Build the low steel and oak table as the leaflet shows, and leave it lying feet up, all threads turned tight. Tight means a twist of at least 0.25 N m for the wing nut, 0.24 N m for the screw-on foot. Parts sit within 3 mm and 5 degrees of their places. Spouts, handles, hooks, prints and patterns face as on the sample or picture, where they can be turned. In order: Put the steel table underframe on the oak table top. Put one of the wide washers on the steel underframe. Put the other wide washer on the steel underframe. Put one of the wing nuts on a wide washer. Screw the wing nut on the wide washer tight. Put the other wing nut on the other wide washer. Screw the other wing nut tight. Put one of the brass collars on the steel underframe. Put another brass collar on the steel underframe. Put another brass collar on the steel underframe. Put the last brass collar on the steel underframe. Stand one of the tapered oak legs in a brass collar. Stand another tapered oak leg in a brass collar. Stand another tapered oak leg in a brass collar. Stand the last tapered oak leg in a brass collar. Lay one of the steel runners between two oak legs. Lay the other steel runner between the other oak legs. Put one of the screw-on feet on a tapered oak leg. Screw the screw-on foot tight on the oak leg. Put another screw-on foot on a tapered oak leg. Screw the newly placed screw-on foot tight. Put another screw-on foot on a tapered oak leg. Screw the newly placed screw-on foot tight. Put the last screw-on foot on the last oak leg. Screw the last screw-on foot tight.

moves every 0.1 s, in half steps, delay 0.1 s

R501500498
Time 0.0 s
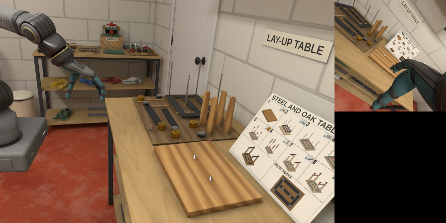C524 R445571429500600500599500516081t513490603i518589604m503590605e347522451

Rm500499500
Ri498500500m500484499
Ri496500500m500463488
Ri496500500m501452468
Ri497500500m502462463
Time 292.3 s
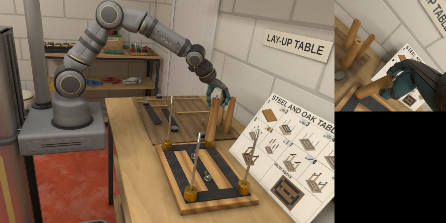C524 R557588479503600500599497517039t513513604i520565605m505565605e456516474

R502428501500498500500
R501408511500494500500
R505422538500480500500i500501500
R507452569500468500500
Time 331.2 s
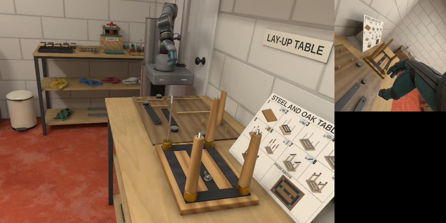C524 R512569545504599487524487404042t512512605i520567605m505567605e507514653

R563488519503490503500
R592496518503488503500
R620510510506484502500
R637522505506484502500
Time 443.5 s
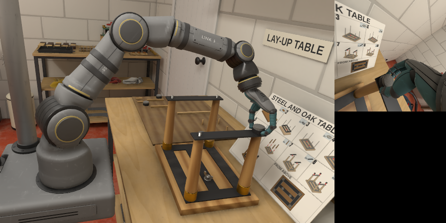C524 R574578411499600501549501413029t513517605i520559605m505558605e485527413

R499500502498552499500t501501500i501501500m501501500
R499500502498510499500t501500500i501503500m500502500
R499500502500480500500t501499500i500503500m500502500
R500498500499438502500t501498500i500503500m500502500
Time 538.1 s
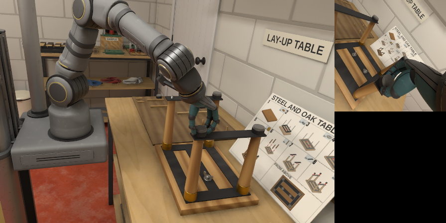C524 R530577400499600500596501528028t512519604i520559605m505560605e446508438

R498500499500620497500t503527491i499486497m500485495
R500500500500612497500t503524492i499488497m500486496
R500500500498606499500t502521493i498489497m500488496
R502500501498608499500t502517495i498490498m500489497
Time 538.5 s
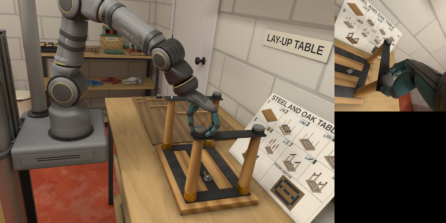C524 R530577400499600501593502464028t513520604i521560605m505560605e438506442

R503500500498612499500t502515496i498492498m500490497
R503500497496622499500t502513497m500491497
R503500497496632499500m500490497
R503498497496642502500t502516496i499490498m500489497
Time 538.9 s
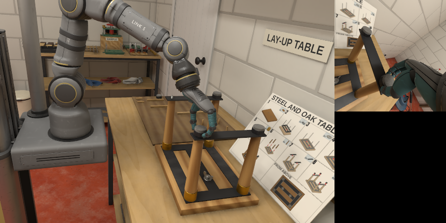C524 R530577400500600502556502417028t513519604i520560605m505560605e444507445

R501498498496648502500t502520495i499490498m500489497
R501498498496652502500t502523493i499489498m500488496
R500500500497652503500t502523493i499490498m500489496
R500500500497634503500t502514497i499494499m500494498
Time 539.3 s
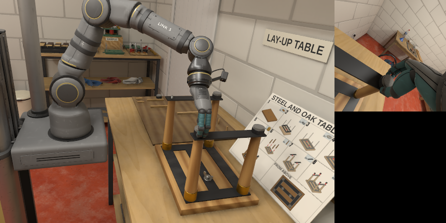C524 R530577400501600501481501402028t512518604i520559605m505559605e462515450

R500500500499590502500t501502500i500499500m500499500
R500500500499542502500t501499500i500501500m500501500
R500500500502504501500t501498500i500502500m500501500
R500500500502470501500t501498500i500502500m500502500
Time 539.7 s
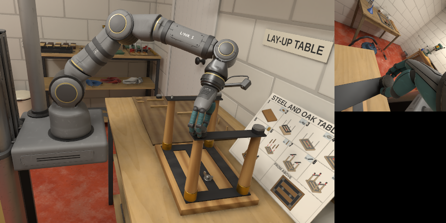C524 R530577400501600500438500421031t511516605i520560605m505561606e471522450

R500500500502430501500t501498500i500503500m500502500
R500500500500394500500t501496500i500505500m500505500
R499500502500370500500t501497500i500504500
R499500502500358500500
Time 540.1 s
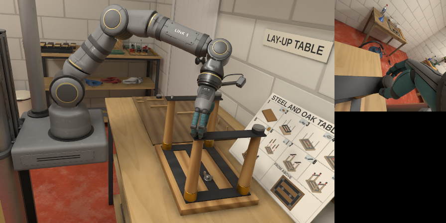C524 R530577400500600501471501404038t513513605i520564605m505564606e460514450

R500500503500354500500
R500500503498358499500
R500500503498366499500
R500498503498376499500
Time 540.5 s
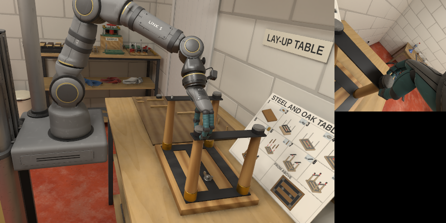C524 R530577400499600501546501411041t513512605i520565605m505566606e443507445

R503498500498386499500
R503496497498394499500
R502496494500398497500
R501496496500392497500
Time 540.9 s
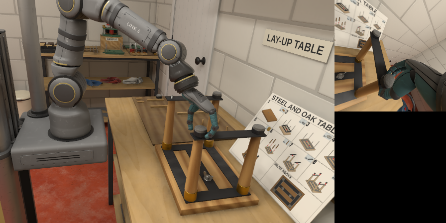C524 R530577400498600501589502454041t513512605i520565605m505566606e439506442

R504496498500384497500
R506498500501372496500
R507496501501364496500
R506496500502356494500t500506500i500495500m501495500
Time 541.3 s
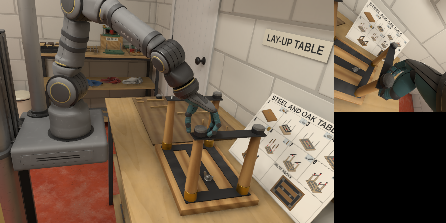C524 R529577400497600500599503514041t513512605i520565605m505566606e447509438

R504498501501354496500
R502500501503376497500t500506500i500495500m500495500
R500500500503418497500t500505500i500495500m500495500
Rt500511498i499494499m500495498
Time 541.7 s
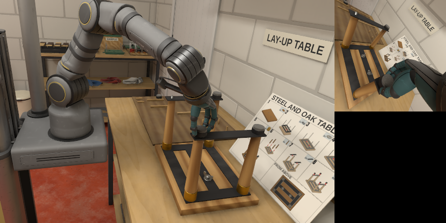C524 R530577400500600499564501577032t513517605i520562606m505561606e460516429

Rt501522493i498488497m500490496
Rt502530489i498485495m499486494
Rt502527490i498486496m499487495
Ri498485496m500486495
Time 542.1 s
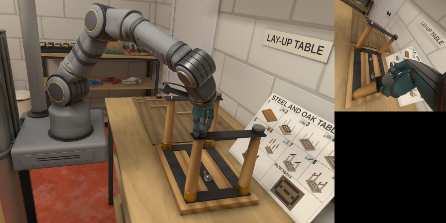C524 R530577400500600500555500583028t514520604i520560605m505560605e461517428

R499500502499502502500t501524492m500487496
R500498503499504502500t501523493i499486497m501488496
R500498503499528502500t501521494i499487497m500489497
R502500501500570500500t501519495i499490498m500491497
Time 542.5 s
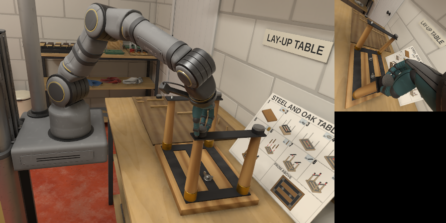C524 R530577400500600500558500581028t513519604i521560605m505560605e460517429

R499500502500610500500t500516496i498491498m500492498
R499500502500634500500t501513497i498493498m500494498
R500500500500640500500t501512498i499494499
R498500499500636500500t502513497
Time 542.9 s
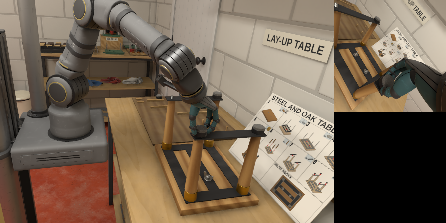C524 R530577400499600500595501531029t511519604i520560605m505560605e448509437

R498500499498628499500t503516496i499492498m500492498
R500500500498616499500t503516496i498491498
R502500501498608496500t503516496i498489498m500490498
R502500501500602497500t503518495i498488497m500489497
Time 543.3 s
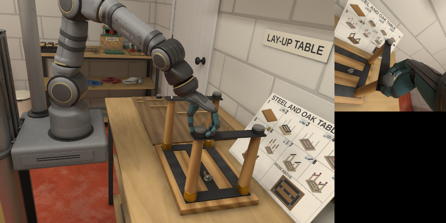C524 R530577400498600501594502466028t512520604i521561605m505561605e439506441

R502500501498606499500t503519494i498487497
R503500500497612500500t503518495i498488497
R501500498497622500500
R501500498494634500500
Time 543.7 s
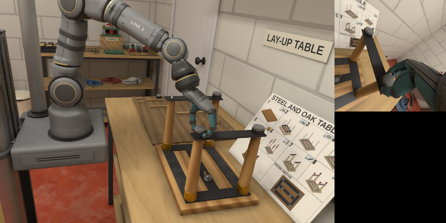C524 R530577400500600502560502420028t512520604i521560605m505561605e441507444

R503498497496644502500
R501498498496650502500t503517496i498489498m500490497
R501498498496652502500t503517496i498490498m500491498
R500500500496650502500i498491498m500492498
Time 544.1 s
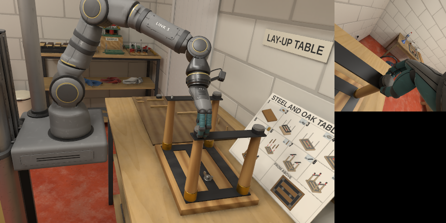C524 R530577400501600501486501401028t512518605i521559605m505559605e458513449

R502500501499624502500t502509498i499496499m500496499
R502500501499580502500t500501500i500501500m500500499
R502500501500534503500t500499500i500501500m500501500
R500500500500498503500t501499500i500502500m500502500
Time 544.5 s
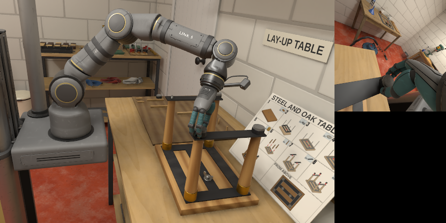C524 R530577400501600500438500421031t511517605i521561606m505561605e471522450

R500500500500462503500t501498500i500502500m500502500
R500500500500420500500t501498500i500503500m500503500
R500500500500386500500t501495500i500504500m500505500
R499500502500366500500t501496500m500503500
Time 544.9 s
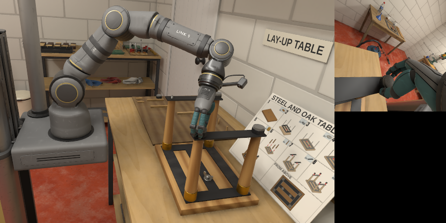C524 R530577400500600500466500406037t512515605i521564606m505564606e463516450

R499500502500358500500t500498500i499502500
R500500503500356500500m501500500
R500500503500360500500
R500500503500370500500
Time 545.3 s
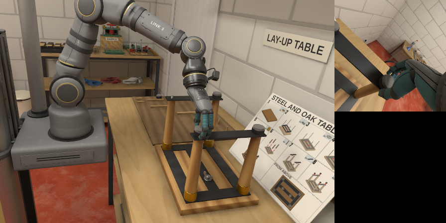C524 R530577400499600501541501409041t512512605i520565606m505566606e445508446

R502498501498378499500
R501498498500388497500
R501496496500394497500
R501496496500396497500
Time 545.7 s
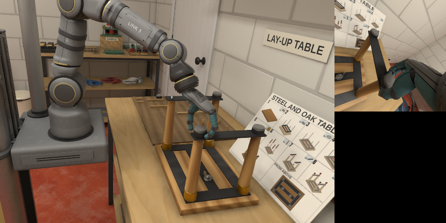C524 R529578401498600501587502451040t512512605i520565606m506566606e439506442

R503496497498390499500
R504496498498382496500
R507496501501372496500
R507496501501362496500t500502500i500498500m500498500
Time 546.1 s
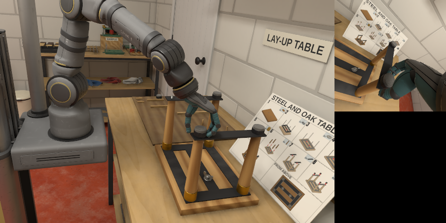C524 R529577400498600500600502509041t512512605i520566606m506566606e444508439

R507496501501356496500t500506500i500494500m500494500
R503498500501354496500
R500500500503386497500t500505500i500494500m500494500
Ri500499499m500499499
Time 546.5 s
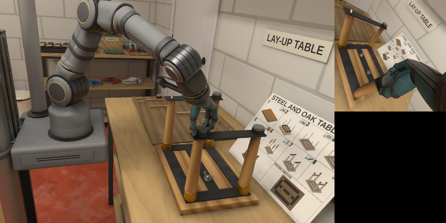C524 R530577400500600499567501574031t513517605i520561606m506560606e458515430

R499502502503502500500t501514496i499493498m499494497
R499500502500566500500t502525492i499487496m499489495
R499500502500614500500t503529489i499485496m499487495
R499498502500638500500t504529489i498484496m500486495
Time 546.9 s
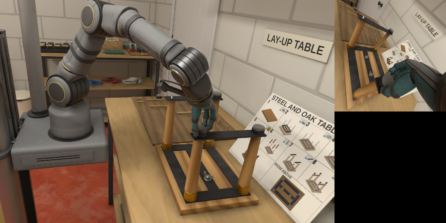C524 R530577400499600499578501562027t512519604i520560605m505559604e455513432

R499500502500642500500t504528490
R499500502500636500500t505527491i498485496m500487496
R499500502498626499500t505524492i498486496m500488496
R500500500500616497500t504520494i499488497m500490497
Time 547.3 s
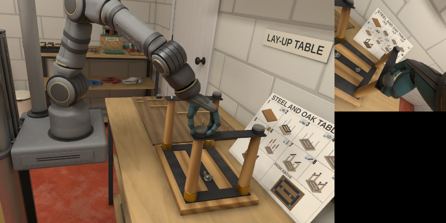C524 R530577400498600500600502493027t511520604i520560605m505560605e442507440

R502500501500608497500t504516496i498490498m500491498
R500500503500604497500t503513497i499491499m499493499
R503500503498608499500t503512498i498492499
R502500501497614497500t503511497
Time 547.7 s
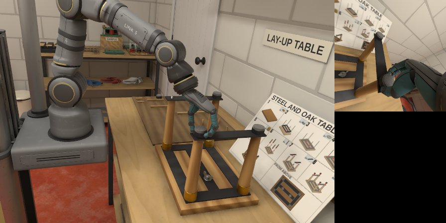C524 R530577400499600502580502440028t512520604i520561606m505560605e439506443

R503500500496624499500t503511498
R503500500496636499500i499491498
R503500500496644499500t502514497i499490498m500493498e606538545
R503500500496650499500t502515496
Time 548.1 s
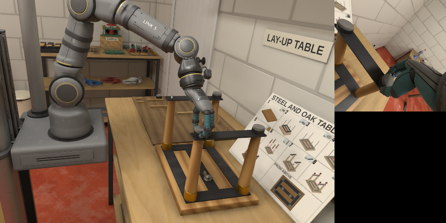C524 R530577400500600502523502403028t513518605i520560605m505558605e449509447

R502498501497652500500i499492498
R502500501497650500500t502514496i499493498m500495498
R502500501499618502500t501507499i500497499m500498499
Rt501500500i500501500m500501500
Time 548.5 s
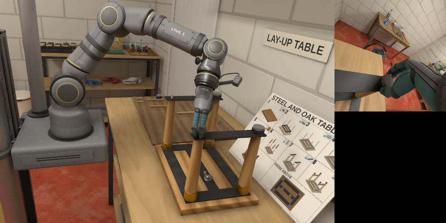C524 R530577400501600500448501415029t511518604i520559605m505559605e468520451

R502500501499524502500t501499500i500501500m500501500
R502500501499492502500t501498500i500502500m500501500
R500500500500454500500t501498500i500502500m500502500
R501498498500414500500t501496500i500504500m500504500
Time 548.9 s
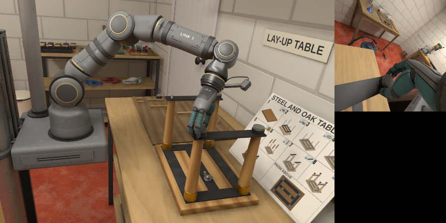C524 R530577400500600500444500417033t512516604i520562605m505561605e470521451

R500498500500382500500i500504500m500506500
R500500500500364500500
R500500503500356500500i500502500
R500502503500354500500
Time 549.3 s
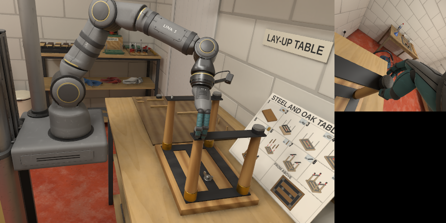C524 R530577400500600501507501400041t512512604i520565605m505566605e453511449

R500500503500360500500m501500500
R502500501498372499500
R502498501498382499500
R501498498500390497500
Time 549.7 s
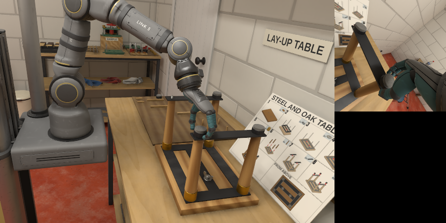C524 R530578401499600501571502430041t512512604i520566605m506566605e440507444

R500496497498394499500t500501500
R501496496500396497500
R503496497500388497500
R507496498500380497500
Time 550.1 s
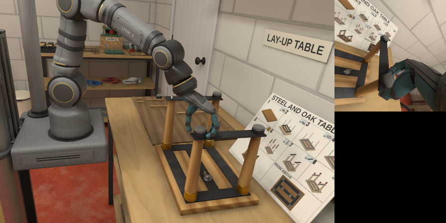C524 R529578400498600501598503479041t512513604i520566605m506566605e440507441

R508496499501368496500
R507496501501360496500t500502500i500498500m500498500
R504498501502356494500t500505500i500495500m500495500
R503498500501358496500
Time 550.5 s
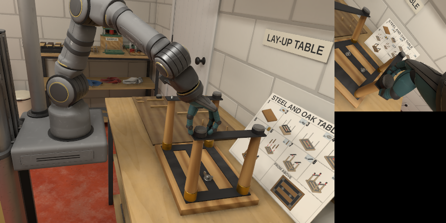C524 R530577400498600499587502549038t512514604i520565605m506565605e452511435

R500500500503392497500t500505500i500495500m500495500
Rt500499500i500495500m500495500
Rt500507499i500497500m499497500
Rt501519495i499492498m499493497
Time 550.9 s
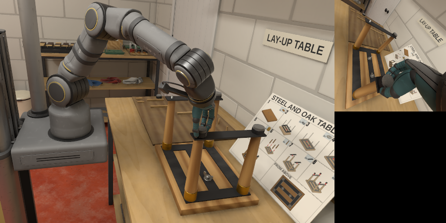C524 R530577400500600500556500583031t513516605i520560606m506560605e461517429

Rt503530489i498487496m499488495
Rt503529490i498486496
Rt503529490i498484496m500486495
Rt503527490
R500498503500508500500t503526491i499485496m500488496
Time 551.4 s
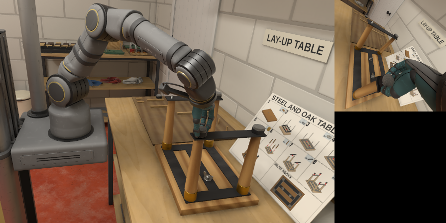C524 R530577400500600500556500583027t512520604i519560605m505559605e461517428

R502498501500544500500t503523493i499488497m500490497
R502500501500588500500t502520494i499489497m500491497
R500500503500622500500t503517496i499491498m500493498
R499500502500640500500t502514496i499493498m500494498
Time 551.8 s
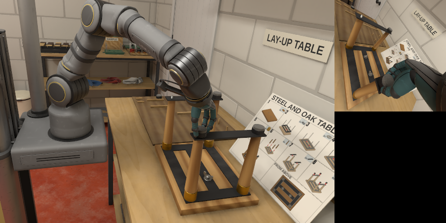C524 R530577400500600500581501559028t512519604i520559605m505559605e455512433

R499500502500640500500t502512498i499494499m500495499
R499500502500632500500
R500500500498622499500t503515496i499491498m500493498
R502500501498612499500t504518495i499489497m500491497
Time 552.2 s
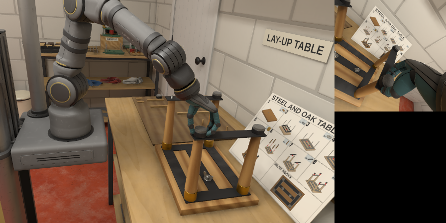C524 R530577400498600500599502490028t511520604i520561605m505560605e442507440

R502500501500606497500t504516496
R503500503500606497500t504517495i498488497m500490497
R503500500497612497500t504519495m500489497
R503500500496620499500t504519494i498487497
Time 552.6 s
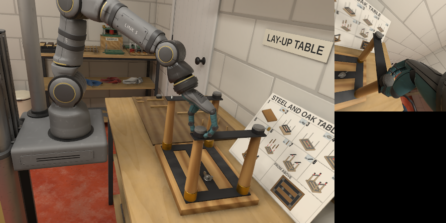C524 R530577400499600502578502437028t512520604i520561605m505560605e439506443

R503498500496632499500t504520494
R503498500496640499500
R503498500494648500500
R503500500496650502500
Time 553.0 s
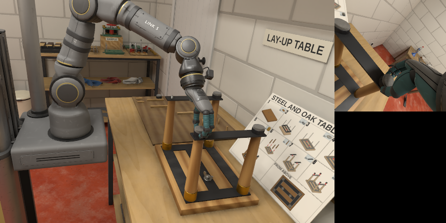C524 R530577400500600502517502401028t512519604i520560605m505559605e450510448

R503500500496652502500t503519495i498489498m500492497
R503500500499644502500t502514497i499493499m500494498
R502500501499604502500t501505499i500498499m500498499
R502500501499556502500t501500500i500501500m500501500
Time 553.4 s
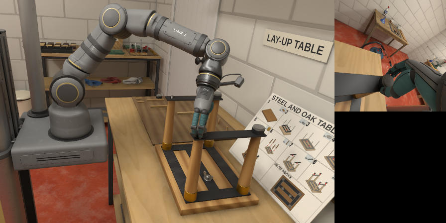C524 R530577400501600500445501417029t511518604i520560605m505559605e469521451

R500500500499514502500t501499500i500502500m500501500
R500500500500482500500t501498500i500502500m500501500
R501500498500442500500t501498500i500502500m500502500
R501498498500402500500t501495500i500505500m500505500
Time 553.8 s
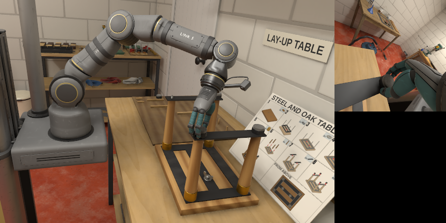C524 R530577400501600500446500416033t512516604i520562605m505562605e469521451

R500498500500374500500i500503500m500506500
R499500502500360500500t501497500m500504500
R500502503500356500500i500501500m500501500
R500502503500356500500
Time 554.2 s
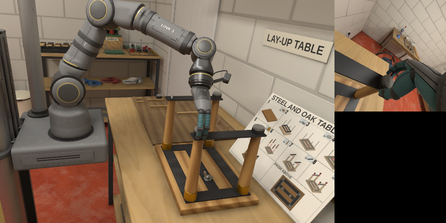C524 R530577400500600501513501401041t513513604i520565605m505567605e452510449

R500500503500364500500
R500498503498374499500
R500498500498384499500
R501498498498392499500
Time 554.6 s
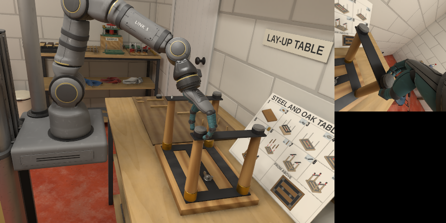C524 R530578401499600501575502433041t513513604i520566605m505566605e440506443

R501498496498396499500
R504496495498394499500
R505496497500386497500
R507496498501376496500
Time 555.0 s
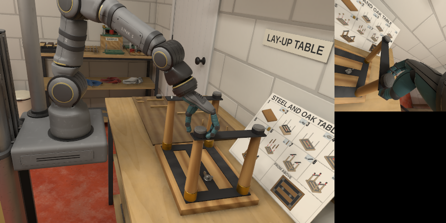C524 R529578400497600500599503484041t513512604i520566605m505566605e441507441

R507496501502366494500
R506496500502360494500t500504500i500496500m500496500
R504496501501356496500t500505500i500495500m500495500
R502498501503366497500t500505500i500495500m500495500
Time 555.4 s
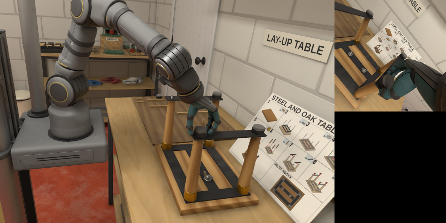C524 R530577400499600499585501553036t513515605i520563605m505563605e453512434

R500500500503408497500t500505500i500495500m500495500
R500502500501464498500t500501500i500499500m500499500
R500500500500536500500t500511498i499495499m500496499
R499500502500592500500t501523493i498489497m500491496
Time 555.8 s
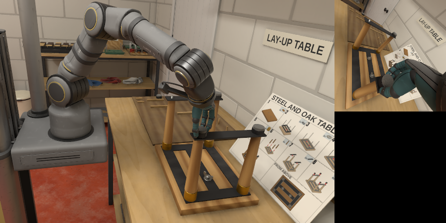C524 R530577400500600500563500578031t513517605i520560605m505560605e459516430

R499500502500628500500t503531488i498485495m499486494
R499500502500640500500t504529490m499487495
R499500502500638500500t504529490i498484496m499486496
R499500502500630500500t504527491i498485496m500487496
